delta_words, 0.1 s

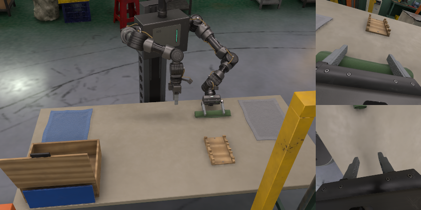R 124 1142 1458, 2 98 -17, 11 -17 -98, 51. L 371 1223 1439, 10 33 -94, -99 0 -10, 109. Base. Camera 1259, 1 63 78, 100 -1 0

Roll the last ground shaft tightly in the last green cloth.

R right 0 L right 1 down 4 near 10 tipaway 1 B500500500
